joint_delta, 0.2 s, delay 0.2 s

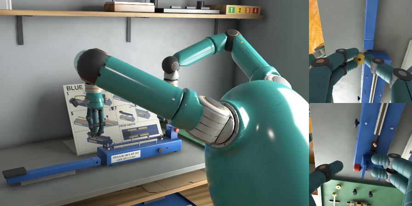R joints 138 59 -108 111 117 -70 75, 437 -107 138, 0 -1 -100, 100 -10 0, 43, tips 0 -36 135, 12 24 131, -12 24 131. L joints 131 69 -106 94 -64 79 27, 522 223 156, -1 -1 -100, 95 -32 0, 8, tips 0 14 145, 12 -11 146, -12 -12 146. Torso joints 433. Base. Camera -426 1056 578, 61 -75 -24, -77 -64 2

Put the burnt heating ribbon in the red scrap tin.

R475373504355524508555476t500512495i500488500m500488500 L501500500500500500500492t500481491i500515493m500517492 B500500500
